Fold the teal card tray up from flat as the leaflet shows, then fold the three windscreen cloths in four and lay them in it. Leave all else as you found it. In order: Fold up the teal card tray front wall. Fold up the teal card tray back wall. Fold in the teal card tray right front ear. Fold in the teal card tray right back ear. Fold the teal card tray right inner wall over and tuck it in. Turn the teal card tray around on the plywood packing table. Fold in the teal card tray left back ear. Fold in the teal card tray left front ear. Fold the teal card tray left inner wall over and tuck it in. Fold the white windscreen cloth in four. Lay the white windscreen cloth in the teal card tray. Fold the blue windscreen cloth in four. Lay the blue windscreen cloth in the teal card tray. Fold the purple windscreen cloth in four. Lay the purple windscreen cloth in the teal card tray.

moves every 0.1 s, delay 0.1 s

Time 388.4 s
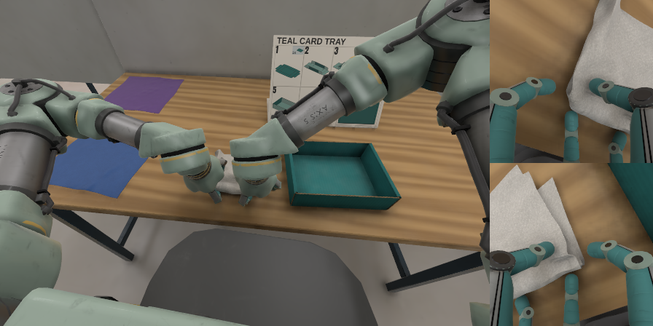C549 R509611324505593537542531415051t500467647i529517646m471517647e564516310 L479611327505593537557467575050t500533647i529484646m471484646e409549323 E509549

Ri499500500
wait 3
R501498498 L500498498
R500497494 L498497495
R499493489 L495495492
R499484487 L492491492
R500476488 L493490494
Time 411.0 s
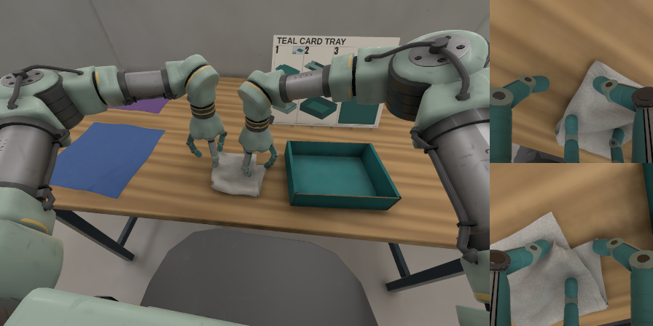C549 R509614348500600498551498414059t500463646i532519647m467519646e565530314 L476608353500600497561503580060t500538647i533481647m467481647e413546324 E509549

hold
Rt500498500m499500501
hold
Rt500498501
Rt500510501m507496501
Rt500507503m505497502
Rt500507502
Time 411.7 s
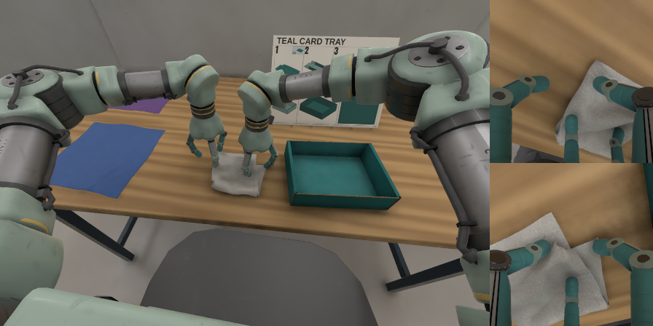C549 R509614348499600498551499414053t500468647i532519647m471518647e565530314 L475608353500600497560503580060t500538647i533481647m467481647e413546324 E509549

Rt500509501m506496501
Rt500511500m507495500
Rt500511499m508494499
Rt500512498m508494499
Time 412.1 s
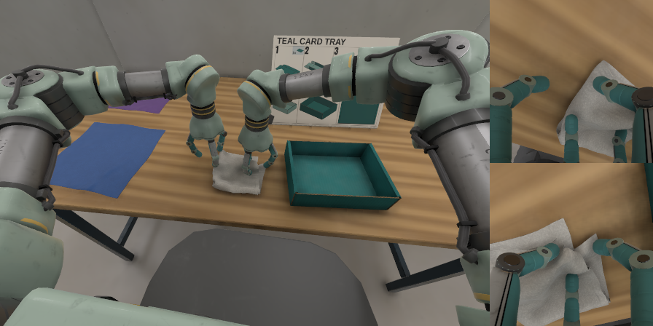C549 R509614348499600498551499414043t500478648i532519647m476515648e566530314 L476608353500600497561503580060t500538647i533481647m467481647e413546324 E509549

Rt500513497m508495498
Rt500513497m508495499
Rt500513496m508495498
Rt500511496m508495498
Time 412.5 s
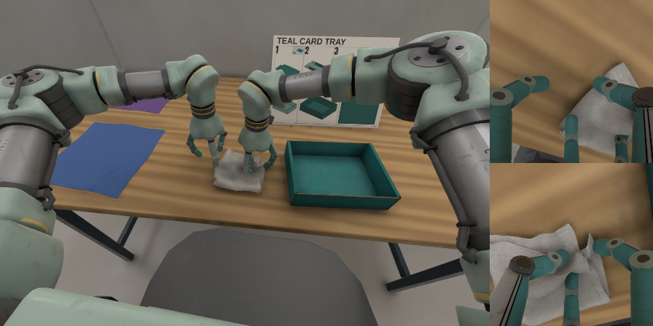C549 R509614348499600497551498414029t500492645i532519647m481511647e565530314 L476608353500600497561503580060t500538647i533481647m467481647e413546324 E509549

Rm508495498
Rm508495498
hold
Rm508494498
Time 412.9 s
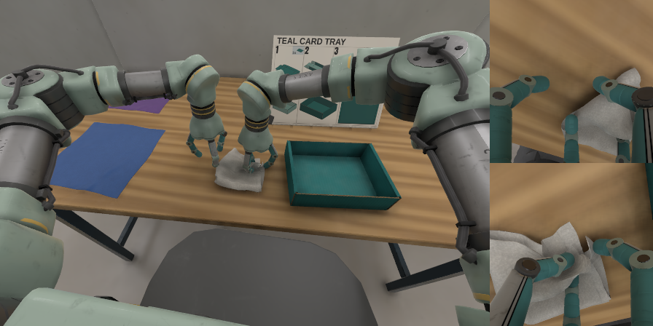C549 R509614348499600497551498414024t500495644i532519647m485510647e565530314 L476608353500600497561503580060t500538647i533481647m467481647e413546324 E509549

Rm508494497
Rm509494497 L499498499
L497496498
R502501499 L492494497
R502499499 L488491496
R502497499m509494496 L485489496501500500500
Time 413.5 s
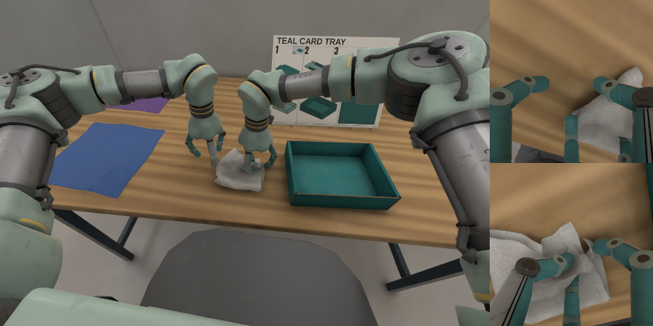C549 R509614348499600497551498414024t500495644i532519647m485509647e565530314 L474607353500600497560503580060t500538647i533481647m467481647e411545323 E509549

R502493499 L484488495
R502487498m509494496 L483488495
R503480496m509494496 L482487494
R503476495 L482487494501500500500
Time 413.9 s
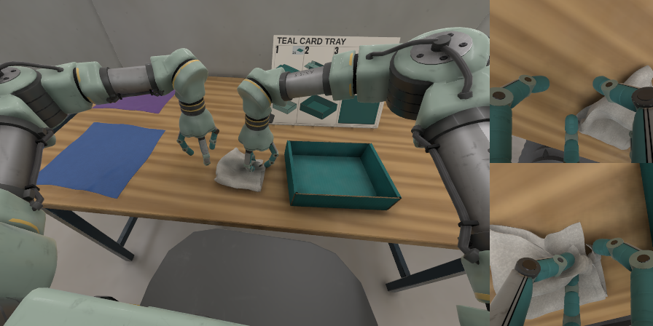C549 R509611347500600498551498414023t500496644i532519647m486509647e566528313 L469604351500600498561502580060t500538647i533481647m467481647e406543320 E509549

R503475494501500500500 L482487494
R503475493m509494496 L482487495
R503476492 L482488495
R503476490501500500500 L482488495501500500500
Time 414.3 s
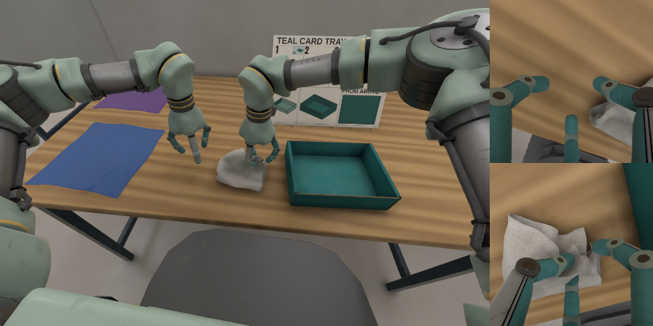C549 R510604346500600498551499414023t500496644i532519647m487508647e567523312 L463601350500600499561501580060t500538647i533481647m467481647e401541317 E509549

R503477489m510494496 L483488494
R502478488502500500500 L483488494
R502479488 L484488494
R502483489m510493495 L487490495
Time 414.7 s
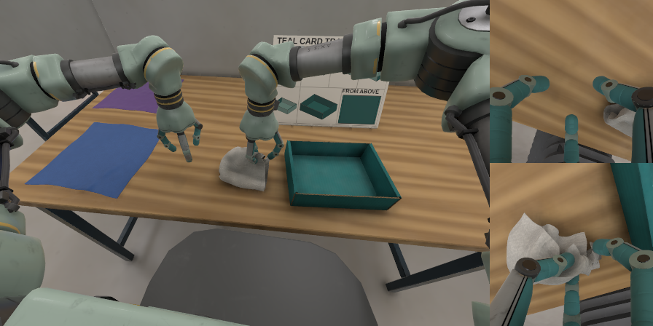C549 R511598343500600500551500414022t500496644i533519647m487509648e569518310 L458598349500600500561500580060t500538647i533481647m467481647e397539314 E509549

R502487491 L490492497
hold
R501495496
R501497498
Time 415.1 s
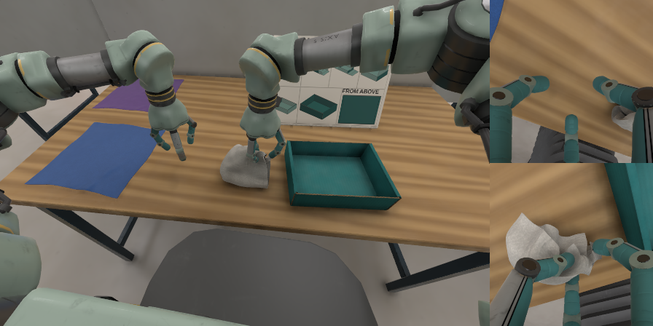C549 R511595341500600500551500414022t500496644i533519647m487509648e571516309 L455596348500600500561500580060t500538647i533481647m467481647e395538312 E509549

hold
L500498498501500500500
hold
hold
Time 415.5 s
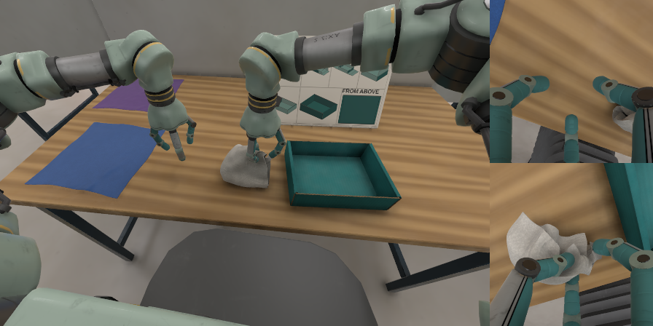C549 R511595341500600500551500414022t500496644i533519647m487509648e571516308 L455596348500600500560500580060t500538647i533481647m467481647e394538312 E509549

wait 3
L501499499
R501499499
hold
hold
R500501501
R500504503
R499510507
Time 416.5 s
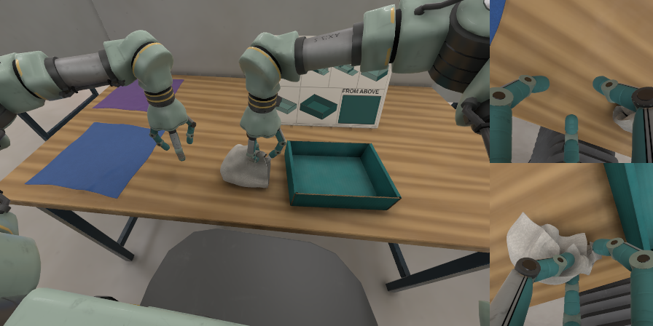C549 R511595341500600500551500414022t500496644i533519647m487509648e570516309 L455596348500600500560500580060t500538647i533481647m467481647e394538312 E509549

R498516510499500500500
R497520512
R497521512
R498521511499500500500
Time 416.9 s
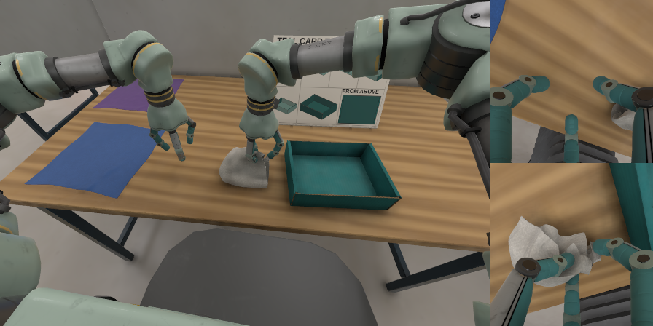C549 R510600345500600499551499414022t500496644i533519647m487509648e568520311 L455596348500600500561500580060t500538647i533481647m467481647e394538312 E509549

R498520509
R499518506
R500516503
R500515500
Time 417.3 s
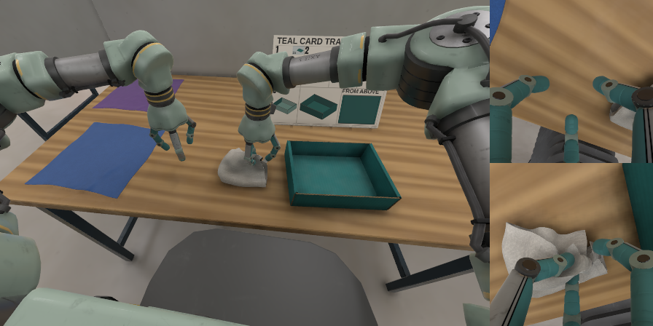C549 R509606348500600498551498414022t500496644i533519647m487509648e566525312 L455596348500600500561500580060t500538647i533481647m467481647e394538312 E509549

R501514499
R501513499
R501512499
R501511499
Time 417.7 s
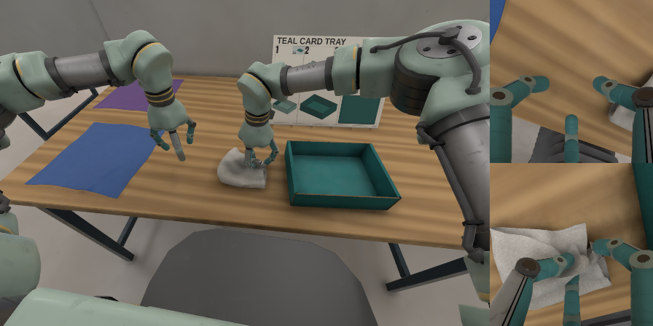C549 R509611348500600498551498414022t500496644i533519647m487508648e566528313 L455596348500600500561500580060t500538647i533481647m467481647e394538312 E509549

R501510499
R501507499
R501505499m510493494
hold
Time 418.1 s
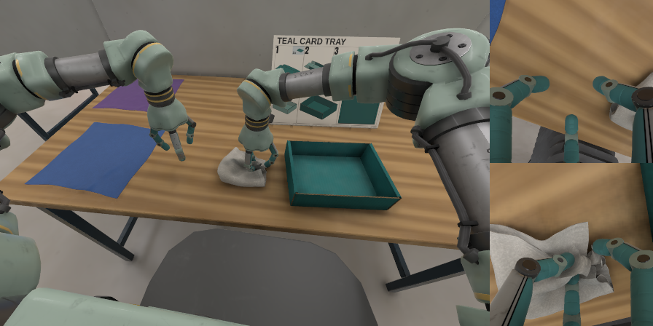C549 R509613348500600498551499414022t500496644i533519647m487509648e566530314 L455596348500600500561500580060t500538647i533481647m467481647e394538312 E509549

hold
R501502498499500500500m510493495
hold
hold
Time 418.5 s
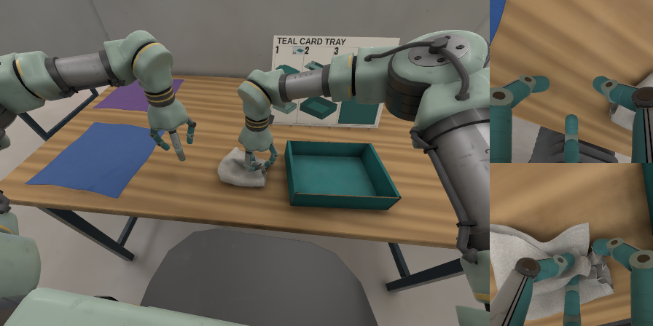C549 R509614348500600498551498414022t500496644i533519647m488509647e565530314 L455596348500600500561500580060t500538647i533481647m467481647e394538312 E509549

hold
R501502498t500490502m494502500
Rt500494499m494502499
Rt500493499
Rt500491500m494503499
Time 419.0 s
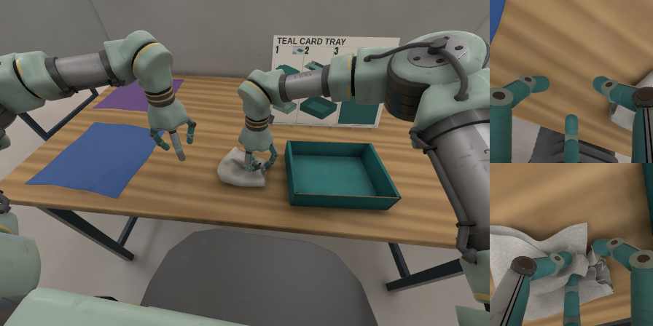C549 R509614348500600497551498414027t500491644i533519647m485509646e565530314 L455596348500600500561500580060t500538647i533481647m467481647e394538312 E509549

Rt500489502m493504501
Rt500487503m492504501
Rt500486503m491505502
Rt500486502m491505501
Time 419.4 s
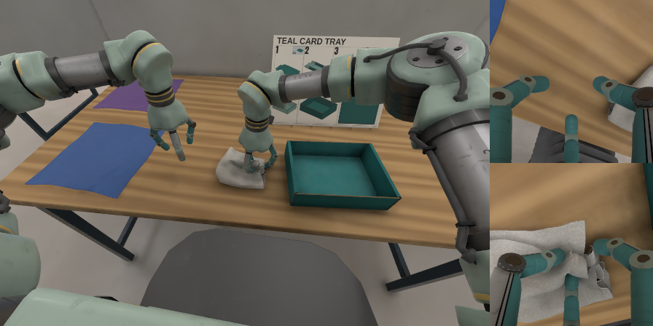C549 R509614348500600497551498414038t500480644i533519647m479512645e565530314 L455596348500600500561500580060t500538647i533481647m467481647e394538312 E509549

Rt500486502m491505501
Rt500486502m491505501
Rt500489501m492505501
hold
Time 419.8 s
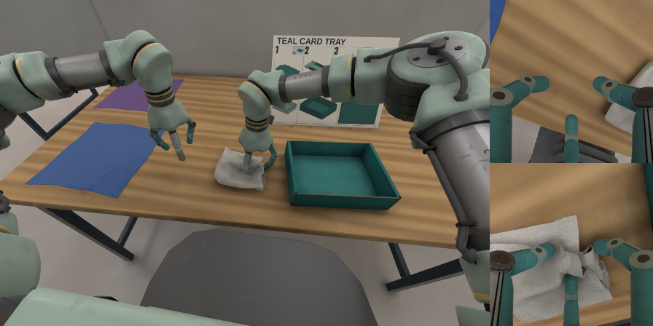C549 R509614348500600498551498414053t500467646i533519647m471517646e565530314 L455596348500600500560500580060t500538647i533481647m467481647e394538312 E509549

hold
hold
hold
R501496499t500504501i495498500m503498501
R501491499t500509501
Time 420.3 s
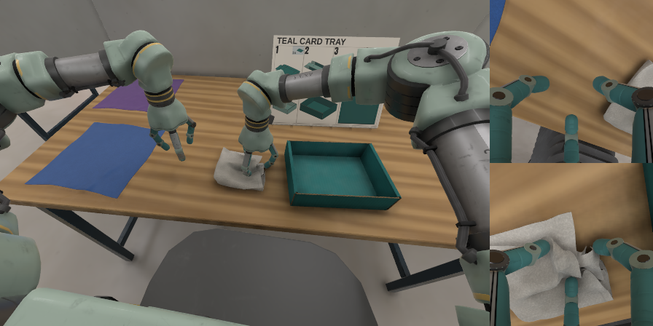C549 R509614348500600498551498414057t500463646i532518647m469518646e565530314 L455596348500600500560500580060t500538647i533481647m467481647e394538312 E509549

R501483499t500506501i495497500m504498501
R501474499t500505500i495497500m505497500
R502467500501497500500i498499499m502499499
R504465501501493500500t500509497i489494496m511493496
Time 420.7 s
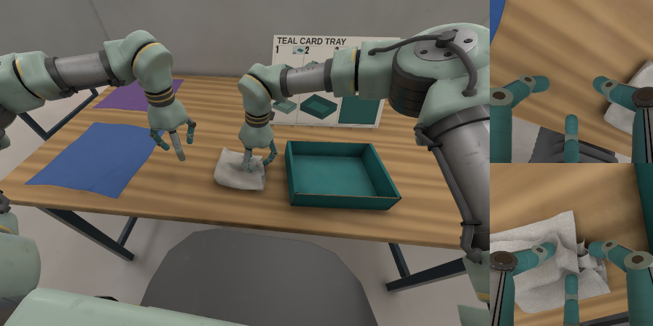C549 R509608348500600498551498414044t500471647i526515647m474515647e566526313 L455596348500600500561500580060t500538647i533481647m467481647e394538312 E509549

R509465504502490500500t500516494i481489492m519489491
R513466508502488500500t500517493i480488491m521488490
R518467511502488500500t500494502i506503503m494503503
R520470513501489500500m487508507
